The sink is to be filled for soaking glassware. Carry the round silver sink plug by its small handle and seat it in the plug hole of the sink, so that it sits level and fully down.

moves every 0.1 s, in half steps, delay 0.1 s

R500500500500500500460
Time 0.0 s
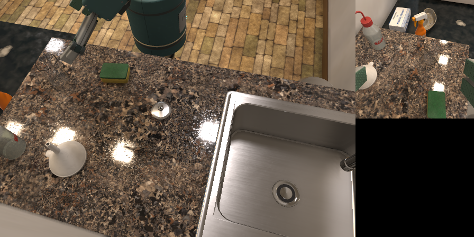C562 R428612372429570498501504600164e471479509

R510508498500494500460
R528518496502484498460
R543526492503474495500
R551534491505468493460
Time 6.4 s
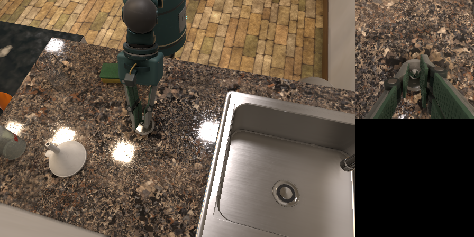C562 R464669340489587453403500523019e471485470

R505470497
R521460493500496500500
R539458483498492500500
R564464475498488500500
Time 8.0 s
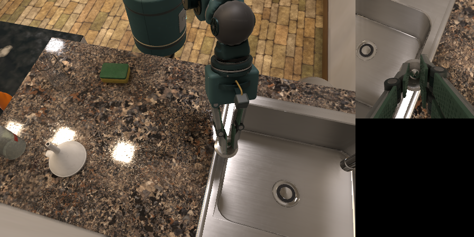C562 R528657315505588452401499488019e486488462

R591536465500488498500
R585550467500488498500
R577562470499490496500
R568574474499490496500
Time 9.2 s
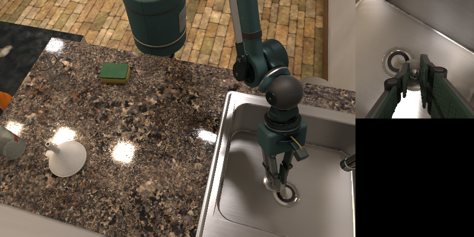C562 R568697300513587453404500472019e513515424

hold
R498498502
hold
R502500500
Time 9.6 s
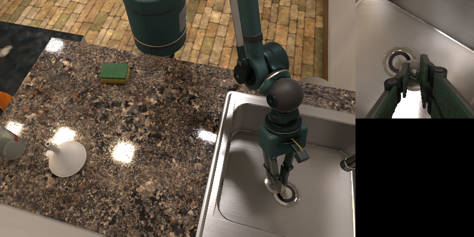C562 R568698299514587453404500472019e514516423

R515508495
R528516488500498500500
R539524481
R543530480
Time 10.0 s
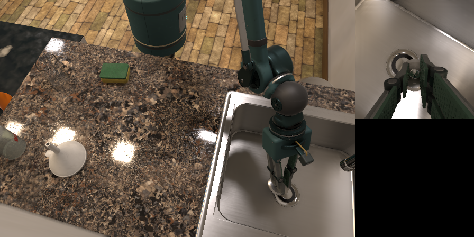C562 R572700298514588454404500471019e516518421

R540536485
R530536489500502498500
R519534492
R507530496
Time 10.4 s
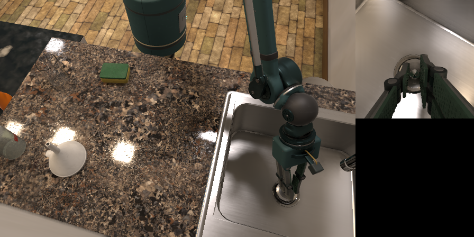C562 R580708294514587453404500472019e522526416

R502522500500500500500
R500514500
R500506500
R500506500
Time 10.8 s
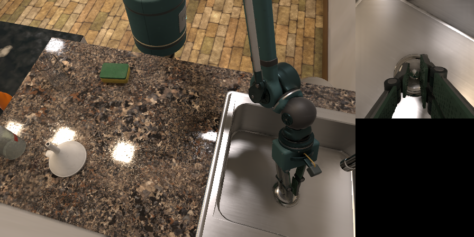C562 R581712294514587453404500472019e524529413

hold
hold
R500504500502500502540
R500502500
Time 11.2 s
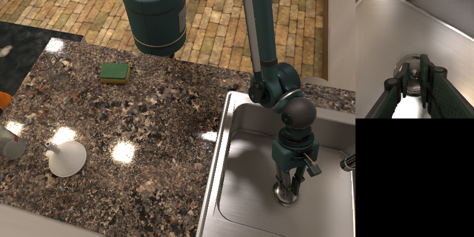C562 R581712294514587453404500472019e524529413

R500502500500500500500
hold
hold
R500498500
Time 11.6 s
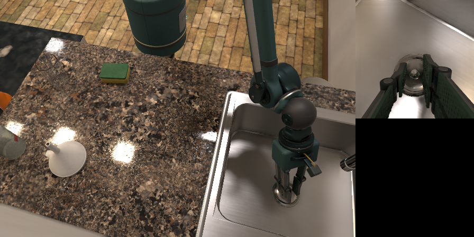C562 R581712294514587453404500472040e524529413

R498488502
R499478504
R496466511
R494456520
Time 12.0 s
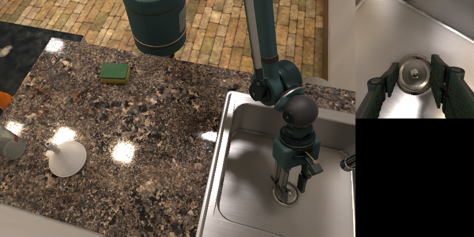C562 R581709295513587453404500472059e523527415

R491444533502500500500
R489434541
R485428551502500502500
R484426555
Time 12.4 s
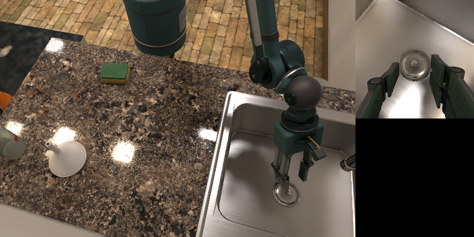C562 R578695302513588455404500472059e519517424

R484426555
R485428553502500500500
R488436546
R490448537
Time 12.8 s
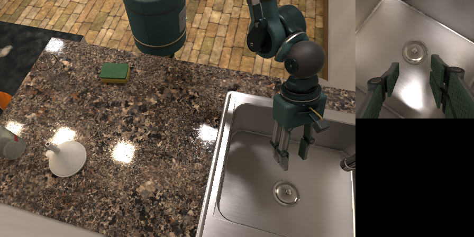C562 R575679314513589456404500472059e512504439

R491460531
R492472520
R498486509
R500496502
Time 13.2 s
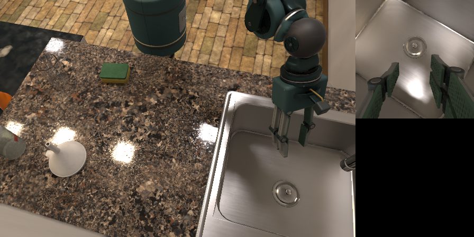C562 R573671320513589456404500472059e507498449

hold
hold
hold
hold
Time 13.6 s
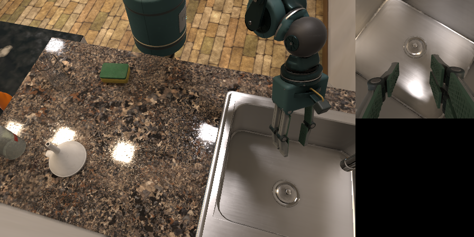C562 R573671320513589456404500472059e507497449

hold
hold
hold
hold
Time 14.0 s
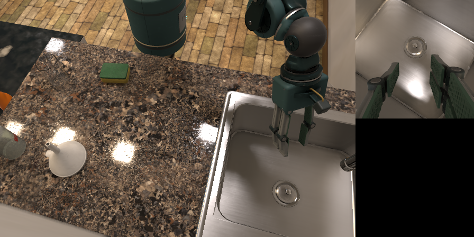C562 R573671320513589456404500472059e507497449

hold
hold
hold
hold
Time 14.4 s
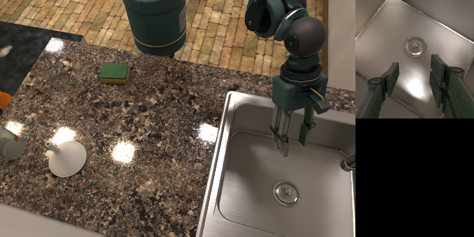C562 R573671320513589456404500472059e507497449

hold
hold
hold
hold
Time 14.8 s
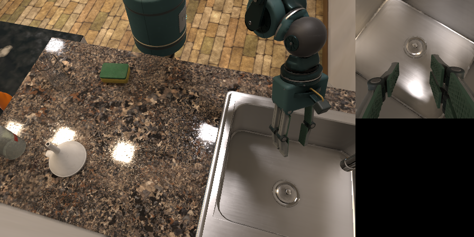C562 R573671320513589456404500472059e507497449

done
